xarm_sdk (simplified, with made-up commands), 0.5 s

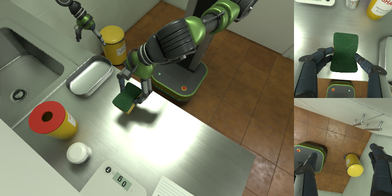R 563 -398 824, 5 -2 -100, 38 -92 3, 126, tips 0 -75 146, 12 74 147, -12 74 147. L 767 55 1003, 46 0 -89, 0 -100 0, 47, tips 0 33 146, 12 -31 147, -12 -31 147. Camera 943 226 1467, -38 -23 -90, -58 82 3
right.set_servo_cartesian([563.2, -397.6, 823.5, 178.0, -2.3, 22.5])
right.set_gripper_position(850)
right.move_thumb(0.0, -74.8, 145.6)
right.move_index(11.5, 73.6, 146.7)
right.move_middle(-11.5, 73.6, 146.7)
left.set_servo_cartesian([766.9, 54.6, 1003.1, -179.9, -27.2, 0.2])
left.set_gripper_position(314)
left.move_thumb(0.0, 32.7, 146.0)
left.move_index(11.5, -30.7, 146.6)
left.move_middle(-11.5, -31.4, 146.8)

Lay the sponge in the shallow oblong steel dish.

right.set_servo_cartesian([563.1, -397.8, 823.6, 178.0, -2.4, 22.5])
left.set_servo_cartesian([749.1, -76.5, 1000.9, -180.0, -22.6, 0.6])
left.set_gripper_position(213)
left.move_thumb(0.0, 28.4, 145.4)
left.move_index(11.5, -27.6, 146.1)
left.move_middle(-11.5, -27.1, 146.5)
